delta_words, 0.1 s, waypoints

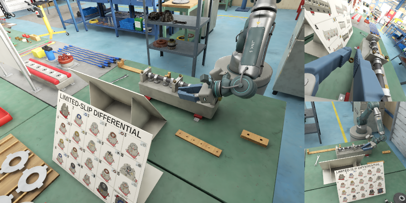R 97 471 622, -80 37 48, 48 -9 87, 12. Base. Camera 633, -4 64 77, 100 7 0

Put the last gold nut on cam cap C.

R left 15 up 2 away 27 tipaway 1 close 1 B500501500
